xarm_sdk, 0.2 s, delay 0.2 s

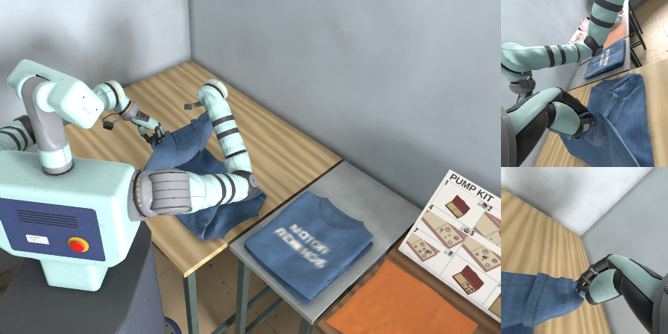R 583 -240 222, 14 2 -99, 97 18 14, 0, tips 13 37 102, 17 47 104, 3 46 103. L 400 -95 222, 1 -10 -99, -9 99 -10, 0, tips 14 -37 103, 16 -49 105, 4 -48 104. Base. Camera -647 -477 1174, 72 5 -69, 11 -99 5
right.set_servo_cartesian([583.0, -239.6, 222.3, 171.9, 0.1, 100.4])
right.set_gripper_position(0)
right.move_thumb(13.3, 37.3, 101.9)
right.move_index(17.4, 47.4, 104.4)
right.move_middle(3.3, 45.6, 103.1)
left.set_servo_cartesian([400.0, -94.9, 222.2, -174.0, 0.2, -174.8])
left.set_gripper_position(0)
left.move_thumb(14.3, -36.6, 102.9)
left.move_index(16.1, -48.9, 105.3)
left.move_middle(3.7, -47.8, 104.0)
base.move(0.0, 0.0, 0.0)

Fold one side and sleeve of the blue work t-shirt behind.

right.set_servo_cartesian([582.9, -240.2, 222.3, 171.9, 0.1, 100.4])
right.move_thumb(14.6, 48.5, 96.6)
right.move_index(16.6, 37.0, 100.2)
right.move_middle(3.8, 44.1, 102.2)
left.set_servo_cartesian([399.8, -95.4, 222.3, -174.0, 0.2, -174.8])
left.move_thumb(15.0, -51.3, 95.9)
left.move_index(16.5, -35.5, 100.0)
left.move_middle(3.9, -43.8, 102.2)
base.move(-2.5, -2.9, 0.0)
